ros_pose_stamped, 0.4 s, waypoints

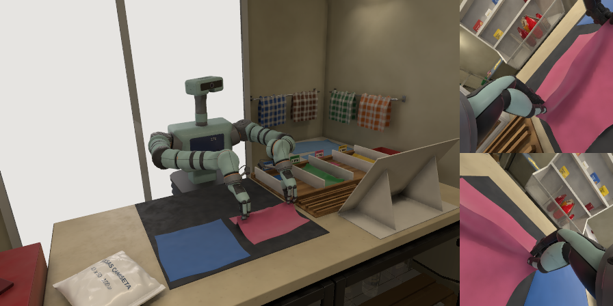R 688 -105 49, 1 0 -100, 100 -6 1, 0, tips 13 35 103, 17 47 104, 3 47 104. L 676 92 50, 1 0 -100, -100 7 -1, 0, tips 13 -32 105, 17 -43 106, 2 -41 105. Base. Camera 1540 -539 589, -86 40 -31, 43 90 -5
right_pose: {position: {x: 0.6879, y: -0.1052, z: 0.0486}, orientation: {x: 0.727, y: 0.686, z: 0.001, w: 0.003}}
right_gripper: {position: 0.0000}
right_thumb: {thumb_x: 0.0129, thumb_y: 0.0348, thumb_z: 0.1029}
right_index: {index_x: 0.0170, index_y: 0.0467, index_z: 0.1039}
right_middle: {middle_x: 0.0029, middle_y: 0.0474, middle_z: 0.1042}
left_pose: {position: {x: 0.6764, y: 0.0918, z: 0.0498}, orientation: {x: -0.683, y: 0.731, z: -0.004, w: 0.004}}
left_gripper: {position: 0.0000}
left_thumb: {thumb_x: 0.0128, thumb_y: -0.0318, thumb_z: 0.1053}
left_index: {index_x: 0.0168, index_y: -0.0428, index_z: 0.1057}
left_middle: {middle_x: 0.0024, middle_y: -0.0412, middle_z: 0.1053}
base: {forward: 0.0000, left: 0.0000, turn_left: 0.000}

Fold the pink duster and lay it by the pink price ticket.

right_pose: {position: {x: 0.6831, y: -0.1053, z: 0.0748}, orientation: {x: 0.721, y: 0.693, z: 0.001, w: 0.003}}
right_thumb: {thumb_x: 0.0149, thumb_y: 0.0482, thumb_z: 0.0973}
right_index: {index_x: 0.0166, index_y: 0.0383, index_z: 0.1007}
right_middle: {middle_x: 0.0033, middle_y: 0.0438, middle_z: 0.1027}
left_pose: {position: {x: 0.6692, y: 0.0918, z: 0.0744}, orientation: {x: -0.695, y: 0.719, z: 0.001, w: 0.002}}
left_thumb: {thumb_x: 0.0149, thumb_y: -0.0545, thumb_z: 0.0960}
left_index: {index_x: 0.0165, index_y: -0.0291, index_z: 0.0996}
left_middle: {middle_x: 0.0037, middle_y: -0.0353, middle_z: 0.1023}
base: {forward: 0.0000, left: -0.0001, turn_left: 0.000}
